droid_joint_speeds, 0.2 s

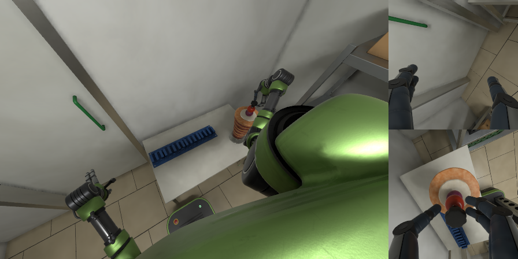R joints 57 37 82 25 -87 145, 460 -725 451, 0 1 -100, -96 28 1, 45, tips 0 -31 145, 12 31 147, -12 30 146. L joints 16 -13 124 0 -100 0, 477 333 333, 74 22 -63, -61 -17 -77, 126, tips 0 75 145, 12 -74 147, -12 -74 147. Torso joints 797. Base. Head -29 56. Camera 95 -38 1071, 49 -27 -83, -48 -88 0

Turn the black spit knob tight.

[-0.19, -0.16, 0.29, -0.07, -0.05, 0.11, 0.64, 0.000, -0.005, 0.001, 0.000, 0.000, 0.000, 0.000, 0.000, 0.000, 0.01, 0.02, -0.02, 0.00, 0.00, -0.01, 0.00, 0.000, 0.000, 0.000, 0.000, 0.000, 0.000, 0.000, 0.000, 0.000, 0.000, -0.002, -0.001, -0.01, 0.00, 0.00]
